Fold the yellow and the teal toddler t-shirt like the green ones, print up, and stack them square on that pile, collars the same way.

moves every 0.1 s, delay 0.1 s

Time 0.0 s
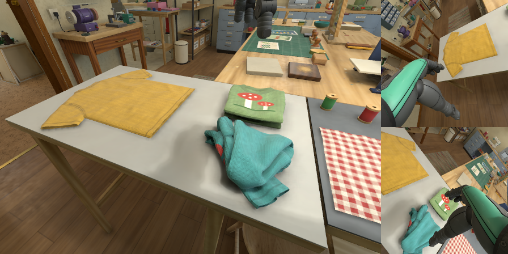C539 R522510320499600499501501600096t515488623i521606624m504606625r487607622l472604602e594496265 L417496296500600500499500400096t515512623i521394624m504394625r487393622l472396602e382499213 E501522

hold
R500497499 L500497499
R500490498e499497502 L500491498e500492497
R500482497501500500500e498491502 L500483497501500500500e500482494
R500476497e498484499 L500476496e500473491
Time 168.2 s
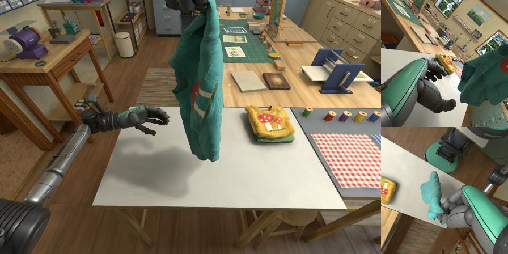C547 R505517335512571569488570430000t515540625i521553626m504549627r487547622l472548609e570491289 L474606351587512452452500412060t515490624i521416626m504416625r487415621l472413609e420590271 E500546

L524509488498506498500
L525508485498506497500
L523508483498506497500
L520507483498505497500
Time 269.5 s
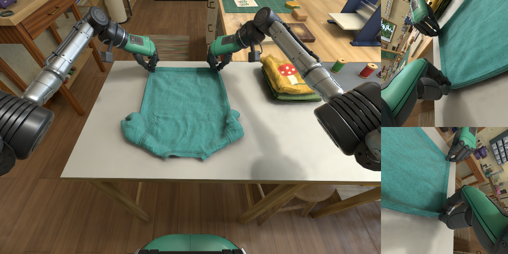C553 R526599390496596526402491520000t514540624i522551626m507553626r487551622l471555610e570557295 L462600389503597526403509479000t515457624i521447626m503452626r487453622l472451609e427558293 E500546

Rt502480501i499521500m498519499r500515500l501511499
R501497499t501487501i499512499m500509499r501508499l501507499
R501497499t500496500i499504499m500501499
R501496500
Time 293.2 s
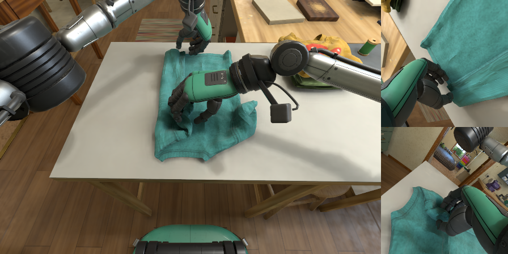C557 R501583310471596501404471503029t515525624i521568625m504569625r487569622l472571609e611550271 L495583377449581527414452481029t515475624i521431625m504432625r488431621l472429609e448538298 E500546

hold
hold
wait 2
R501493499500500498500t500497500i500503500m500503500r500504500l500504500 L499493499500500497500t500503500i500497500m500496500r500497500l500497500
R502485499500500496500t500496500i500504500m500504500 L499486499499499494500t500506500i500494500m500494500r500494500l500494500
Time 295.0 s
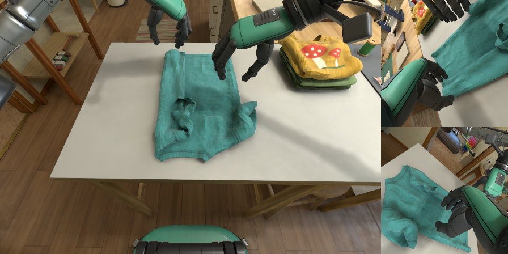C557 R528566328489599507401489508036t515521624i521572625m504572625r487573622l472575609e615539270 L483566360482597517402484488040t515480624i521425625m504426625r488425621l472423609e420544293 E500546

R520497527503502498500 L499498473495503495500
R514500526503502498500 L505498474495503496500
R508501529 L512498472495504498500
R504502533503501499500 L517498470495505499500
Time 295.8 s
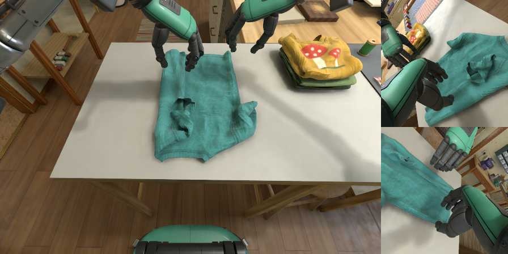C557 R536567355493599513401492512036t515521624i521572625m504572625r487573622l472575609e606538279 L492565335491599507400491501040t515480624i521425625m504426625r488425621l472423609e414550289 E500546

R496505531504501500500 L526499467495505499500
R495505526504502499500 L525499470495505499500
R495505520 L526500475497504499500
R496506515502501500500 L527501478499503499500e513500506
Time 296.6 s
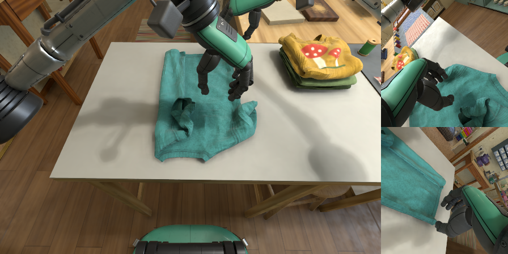C557 R533572373494598519401491513036t515521624i521572625m504572625r487573622l472575609e593540289 L516566315492600501401492512040t515480624i521425625m504426625r488425621l472423609e425552293 E500546

R498508506 L537506491500503499500
R499506505501500499500 L534505494
R500505502 L527504497500502500500
R500504501501500500500 L520504498
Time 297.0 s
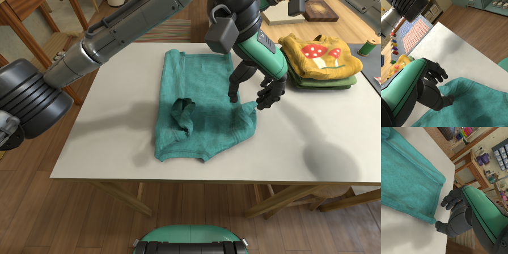C557 R532575376494598521401492513036t515521624i521572625m504572625r487573622l472575609e591541290 L531569312493600501401493516040t515480624i521425625m504426625r488425621l472423609e437551295 E500546

L511502499
hold
hold
hold
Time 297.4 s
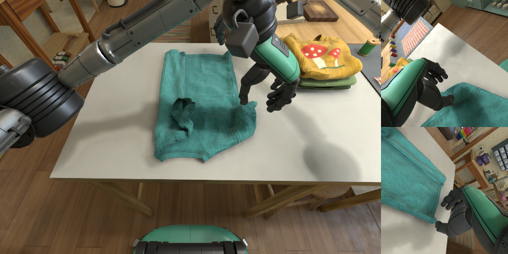C557 R532576376494597521401491513036t515521624i521572625m504572625r487573622l472575609e591541290 L535570312493600501402493517040t515480624i521425625m504426625r488425621l472423609e442551296 E500546

R500500499 Lt504498501i500496500m500499500
Lt529484498i501480499m500488502r499495501l500499500
Lt549463486i503459493m500468502r498480501l498491499
Lt549444468i505443478m500436488r497458496l494478494
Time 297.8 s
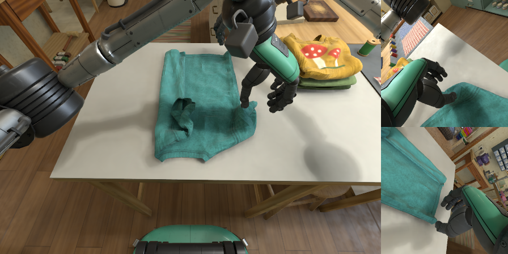C557 R532576376494597522401491513036t515521624i521572625m504572625r487573622l472575609e591541290 L535570312493600501402493517042t531474625i521414625m504419627r487423622l472423609e442551296 E500546

Lt522435456i504456478m500436477r496445484l490464484
Lt493446460i503475483m501461481r497456481l491465479
Lt488471478i501491492m501486489l495479485
Lt489488492i501493493m500492492r499490491l498492493
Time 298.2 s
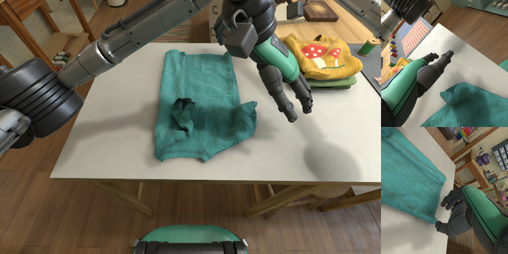C557 R532576376494597521401491513036t515521624i521572625m504572625r487573622l472575609e591541290 L535570312493600501402493517030t565403578i526362603m504354609r483365607l462384593e442551296 E500546

Lt494496499r499492492l499495495
L497500500500500499500m500495495
L492502499500499497500r500496496
L486504499500499494500
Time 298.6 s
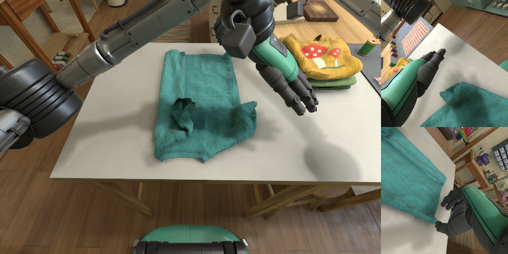C557 R532576376494597521401491513036t515521624i521572625m504572625r487573622l472575609e591541290 L534570312494600501402494517030t557397575i527357597m504347602r482356598l461378586e441552296 E500546

L480506500499498492500
L475508501498498490500
L472510501498497489500
L470511500498497488500
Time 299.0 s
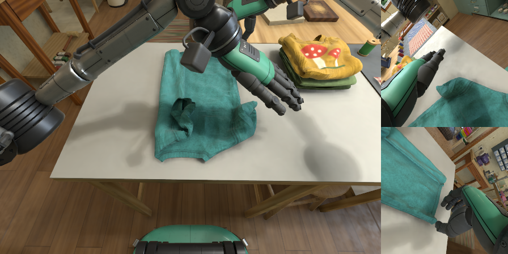C557 R532576376494597521401491513036t515521624i521572625m504572625r487573622l472575609e591541290 L526573312506600500401506514030t556396575i527357597m504346602r482355598l460377585e431558292 E500546

L470512500498497488500
L470513500498496488500
L470513500498496489500
L471513500498497489500
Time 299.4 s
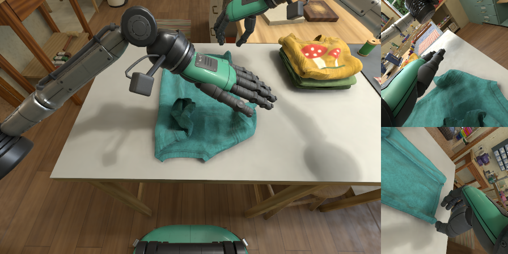C557 R532576376494597521401491513036t515521624i521572625m504572625r487573622l472575609e591541290 L514578312523597499403523508030t556396575i527357597m504346602r482355598l460377585e415567281 E500546

L471514501499497490500e469509469
L471515501499496490500
L471515501499496490500
L473517500499497490500
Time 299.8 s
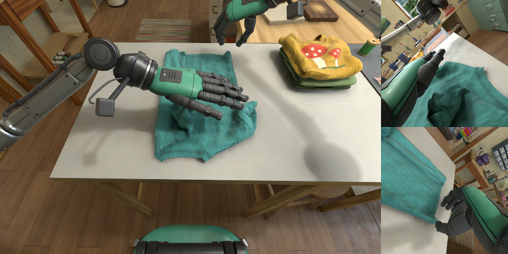C557 R532576376494597521401491513036t515521624i521572625m504572625r487573622l472575609e591541290 L503584312537593499407537503030t556396575i527357597m504346602r482355598l460377585e402571268 E500546

L474518500499497491500
L475519501499498493500
L476520501500499495500
L479521501500499497500
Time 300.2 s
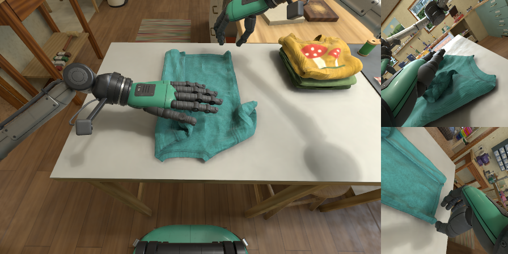C557 R532576376494597522401491513036t515521624i521572625m504572625r487573622l472575609e591541290 L492591312548588500412548500030t556396575i527357597m504346602r482355598l460377585e395574255 E500546

L482521500
L486518500500500499500
L490514500
L494509500
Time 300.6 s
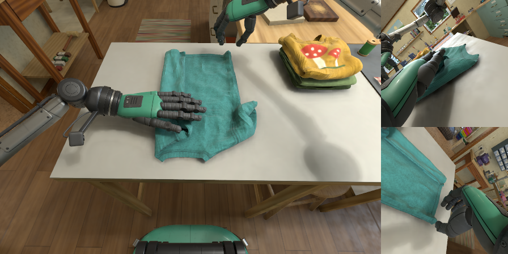C557 R532576376494597522401491513036t515521624i521572625m504572625r487573622l472575609e591541290 L485599312550586501414550500030t556396575i527357597m504346602r482355598l460377585e392575248 E500546

hold
hold
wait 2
L500501500
L500502500
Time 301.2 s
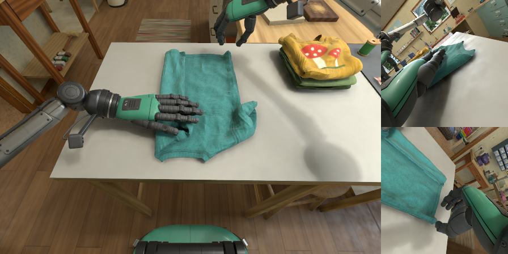C557 R532576376494597522401491513036t515521624i521572625m504572625r487573622l472575609e591541290 L484600312550586500414550500030t556396575i527357597m504346602r482355598l460377585e392575247 E500546

hold
hold
hold
L500501499
L500503500
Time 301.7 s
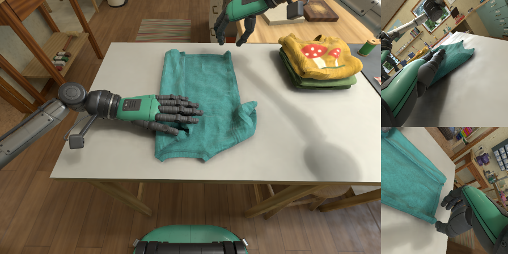C557 R532576376494597522401491513036t515521624i521572625m504572625r487573622l472575609e591541290 L484601312550586500414550500030t556396575i527357597m504346602r482355598l460377585e392575247 E500546

hold
hold
hold
L500501499
L500502499
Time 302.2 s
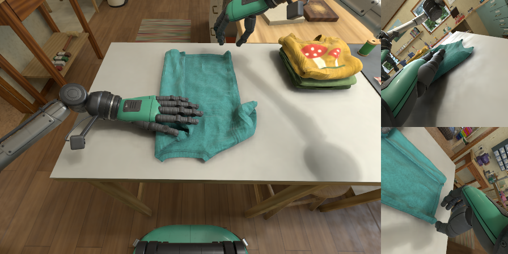C557 R532576376494597521401491513036t515521624i521572625m504572625r487573622l472575609e591541290 L484602312550586500414550500030t556396575i527357597m504346602r482355598l460377585e392576247 E500546

hold
L500501500
hold
hold
hold
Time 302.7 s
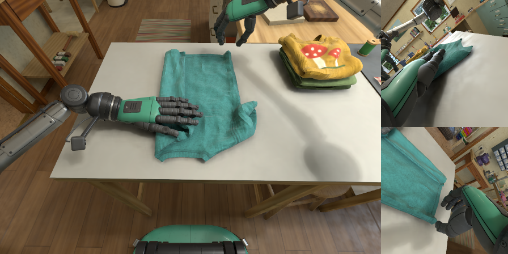C557 R532576376494597521401491513036t515521624i521572625m504572625r487573622l472575609e591541290 L484603312550586500414550500030t556396575i527357597m504346602r482355598l460377585e392576247 E500546

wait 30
L500501500
L500502500
hold
hold
hold
hold
L500502500
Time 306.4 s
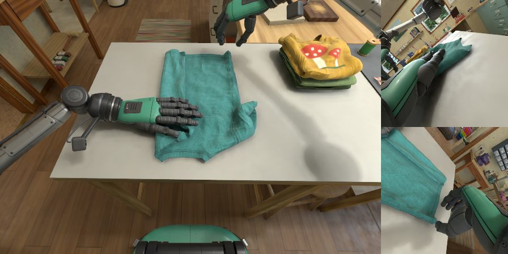C557 R532576376494597521401491513036t515521624i521572625m504572625r487573622l472575609e591541290 L484603312550586500414550500030t556396575i527357597m504346602r482355598l460377585e392576247 E500546

L500503500
hold
hold
hold
L500494499500500501500
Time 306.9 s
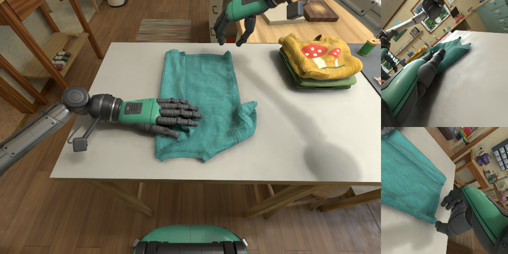C557 R532576376494597521401491513036t515521624i521572625m504572625r487573622l472575609e591541290 L484604312550586500414550500030t556396575i527357597m504346602r482355598l460377585e393576247 E500546

L500487499
L501480500500500501500
L502476500500500502500e495490508
L505474500500501504500e497488513
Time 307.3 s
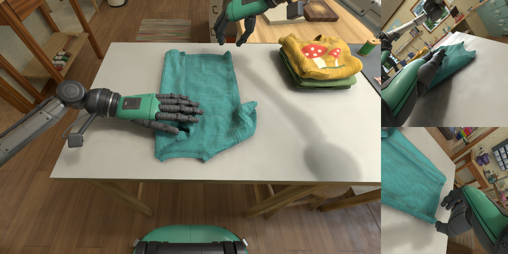C557 R532576376494597522401491513036t515521624i521572625m504572625r487573622l472575609e591541290 L484599312549587500413549500030t556396575i527357597m504346602r482355598l460377585e392575248 E500546

L510474499500502506500
L518475499500503508500
L526477498500503509500
L532478499501503509500
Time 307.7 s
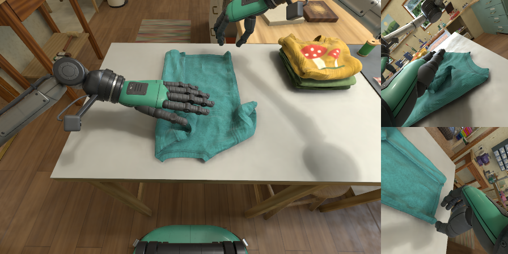C557 R532576376494597522401491513036t515521624i521572625m504572625r487573622l472575609e591541290 L489589312541591499409541502030t556396575i527357597m504346602r482355598l460377585e392571255 E500546

L534480499501503510500
L534482499501503510500
L532484499501504510500
L532486499502504510500
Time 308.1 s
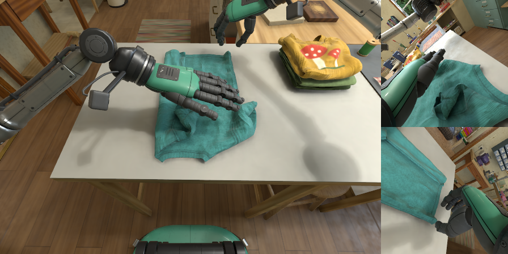C557 R532576376494597521401491513036t515521624i521572625m504572625r487573622l472575609e591541290 L503581312527596498404527506030t556396575i527357597m504346602r482355598l460377585e402569270 E500546

L531486499502504510500
L532487499502504510500
L532487499502504510500
L533489499502504510500
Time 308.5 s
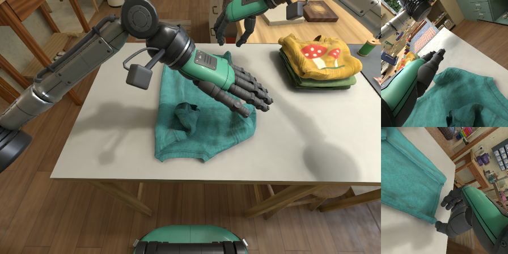C557 R532576376494597522401491513036t515521624i521572625m504572625r487573622l472575609e591541290 L515576312513599499402513512030t556396575i527357597m504346602r482355598l460377585e416565283 E500546

L533489499502504510500
L531491499502504509500
L528493499502503508500
L522496499501503507500
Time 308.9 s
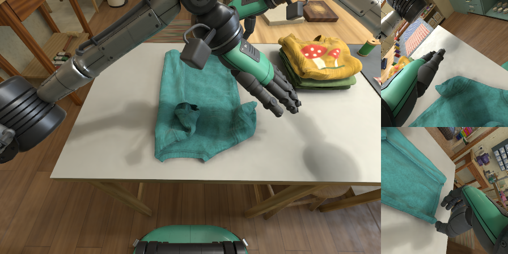C557 R532576376494597521401491513036t515521624i521572625m504572625r487573622l472575609e591541290 L528572312499600500402499518030t556396575i527357597m504346602r482355598l460377585e432557292 E500546

L516497499501502505500
L509498500
hold
hold
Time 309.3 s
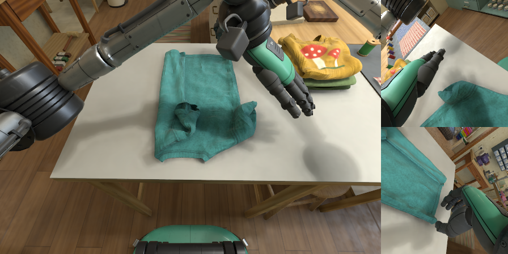C557 R532576376494597521401491513036t515521624i521572625m504572625r487573622l472575609e591541290 L534571312493600501402493520030t556396575i527357597m504346602r482355598l460377585e441553295 E500546

hold
Lt503502500i500501501
Lt518519511i498509510m500507506r500502502
Lt521547529i496522519m500521516r502511510l502503504
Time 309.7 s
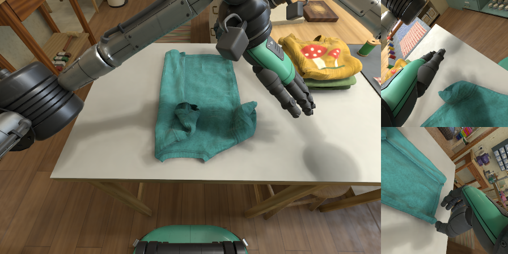C557 R532576376494597521401491513036t515521624i521572625m504572625r487573622l472575609e591541290 L534571312493600501402493520030t557397575i527357598m504347602r482355598l460377585e441553295 E500546

Lt501576544i495530523m500537521r503523518l504506507
Lt458591540i496529517m500536516r504528519l508512512
Lt441574523i498518509m499524508r503520512l509513512
Lt456546506m499513503r502517507l506509508
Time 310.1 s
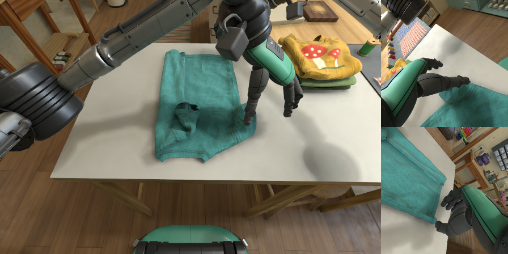C557 R532576376494597521401491513036t515521624i521572625m504572625r487573622l472575609e591541290 L534571312493600501402493520079t552481624i522389622m505385624r486380617l466385594e441553295 E500546

Lt480521497m500506501l503505504
Lt493508498i500501501r501507502l502504503
Lt494503499
Rt500502500i500499500m500499500r500499500l500499500 L500500499t495494501i500511502m500506500r500507500l502506504
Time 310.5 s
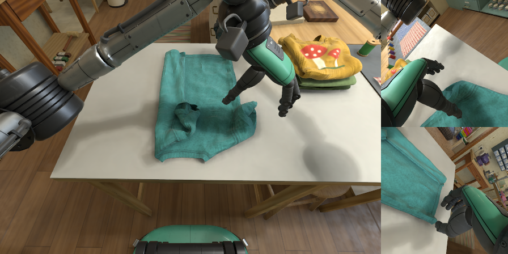C557 R532576376494597521401491513036t515521624i521572625m504572625r487573622l472575609e591541290 L534571312493600501402493520096t519512623i521394624m504393625r487392621l471394601e441553295 E500546

R500500500t501509499i500495499m500497499 Lt497489501i500516501m500511500r500512500l501509505
R500501500t500503500i500498500m500499500 L500501498500501500500t499489501i500514501m500512500r500513500l500508504
R500502499t501510498i500495499m500497499 L500502498t500488500i500510500m500512500r500513500l500508504
R500503499t499496501i500502501m500501501 L500504497500502500500t500489500i500511500m500512500r500513500l500509503
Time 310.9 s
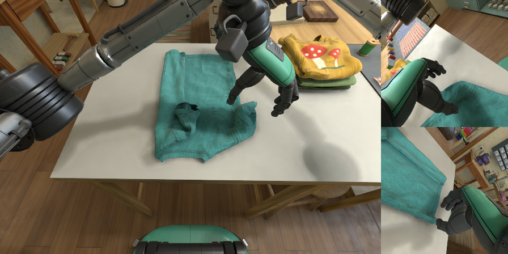C557 R532576376494597521401491513028t516526624i521569625m504570625r487572622l472574609e591541290 L534571311493600501402493521079t515501624i521409626m504405625r488405621l472403606e441553295 E500546

R501503499 L500504497t500488500i500511500m500512500r500513500
R501503499499499500500t499494501 L501504497500502500500t500488500i500510500m500512500r500512500l500509502
R500502499i500501500 L501504497500502500500t500489500i500506500m500512500r500512500l500511501e498499501
R500502499 L501504497500502500500t500490500i500505500m500507500r500505500l500513500
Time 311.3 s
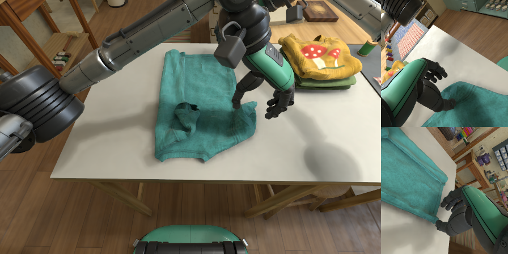C557 R532578375494598521401491512033t515523624i521571626m504571626r487572622l472574609e591542290 L534573310493600501403493523052t515487625i521422626m504419625r488421621l472413609e441554295 E500546

R500503499 L500504497500502500500t500498500i500505500m500505500r500505500
R501503499 L500503497500502500500t500498500m500503500r500502500l500503500
R500503499500499500500 L500504497500502500500t500498500m500502500l500501500
R500502500e499497501 L500504498t501484497i500508498m500505499
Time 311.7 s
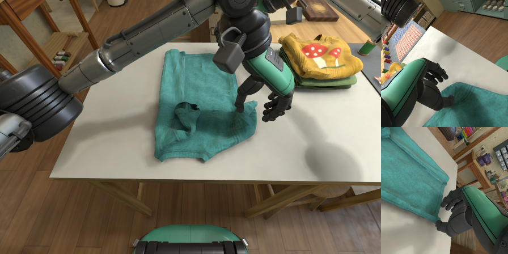C557 R532579375494598521401491512033t515523624i521571626m504571626r487572622l472574609e591542290 L534574309493600502404493526040t515482625i521427626m504426625r488427621l472424609e441553295 E500546

R500503500499499500500 L500505499500502500500t500499500i500501500m500501500
R500502499 L501505499500502500500t500501500i500499500
R500504499 L501505498500502500500t499506501
R501503499 L501504498500502500500
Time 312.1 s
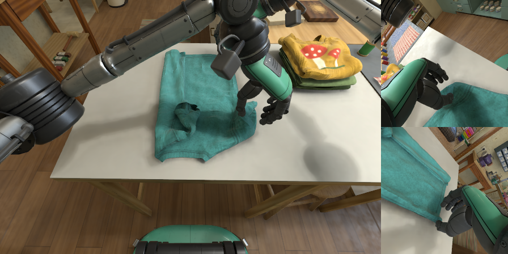C557 R532580375494598520401491511033t515523624i521571626m504571626r487572622l472574609e591542290 L534577309493600502404493528034t515478624i521429625m504428625r488427621l472425609e441555295 E500546

R501503499499500500500 L500504499500502500500
R500502499 L500504499500502500500
R499503500499499500500 L500505499500502500500
R500503500 L501505499500502500500
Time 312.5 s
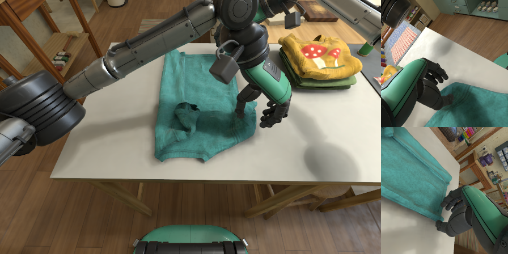C557 R532581375494598519401491511033t515523624i521571626m504571626r487572622l472574609e590543290 L534579308493600502405493531036t515479624i521428625m504428625r488427621l472425609e441555294 E500546

R500502499 L501504499
R500501499 L500503500500501500500
R500501499 L500502500500501500500
R500501500 L500502500500501500500
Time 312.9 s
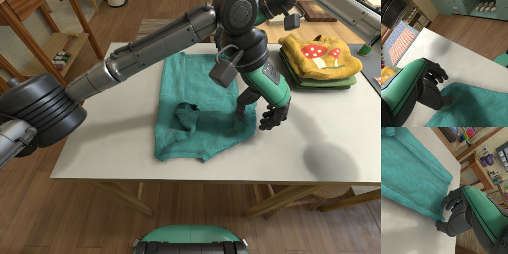C557 R532582374494598518401491510033t515523624i521571626m504571626r487572622l472574609e590543290 L534580308493600502406493533036t515479624i521428625m504428625r488427621l472425609e441556294 E500546

hold
hold
hold
R499501499 L500501499
R500502499 L500503499
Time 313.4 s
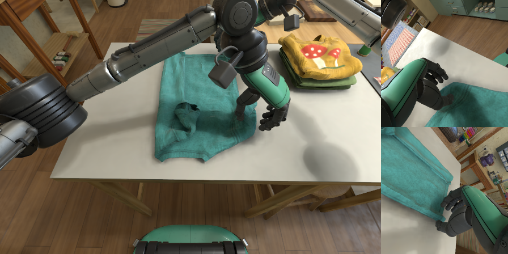C557 R532583375494598518401492510033t515523624i521571626m504571626r487572622l472574609e590543290 L535581308493600502406493534036t515479624i521428625m504428625r488427621l472425609e441556294 E500546

R500504499499499500500 L500506499
R500506500 L501508500
R499507499 L501510500
R500508499 L501511499
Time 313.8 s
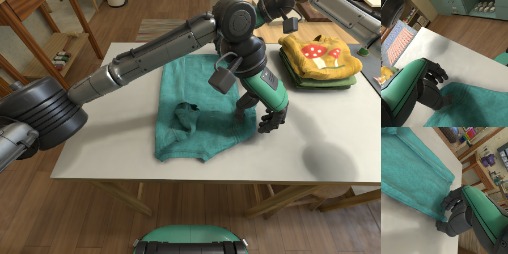C557 R532585374493598517401492510033t515523624i521571626m504571626r487572622l472574609e589544290 L535584308493600502406493534036t515479624i521428625m504428625r488427621l472425609e441557294 E500546

R500507499 L501511499
R500506500499500500500 L502509499
R500504500 L501507499
R500503500 L501505499
